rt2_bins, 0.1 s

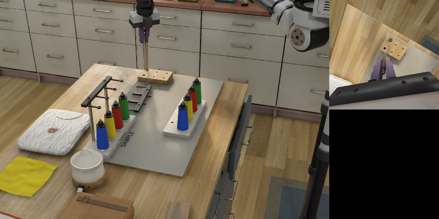R 863 -33 204, 12 -13 -98, -74 -67 0, 10. Base. Camera 234 1516 897, 28 -80 -52, -95 -33 -1

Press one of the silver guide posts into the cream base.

0 120 138 128 129 127 137 254 128 128 128
